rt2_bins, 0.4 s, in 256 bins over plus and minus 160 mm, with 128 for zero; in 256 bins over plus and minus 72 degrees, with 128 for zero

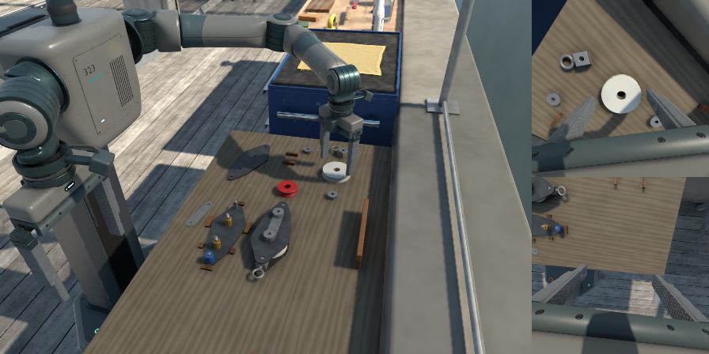R 410 -470 262, 0 0 -100, 0 -100 0, 128. L 692 201 46, 0 1 -100, 80 -60 0, 100. Base. Camera 834 -784 739, -28 75 -60, 95 32 -4

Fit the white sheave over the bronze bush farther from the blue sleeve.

0 128 128 128 128 128 128 0 128 126 109 127 129 128 56 128 128 128
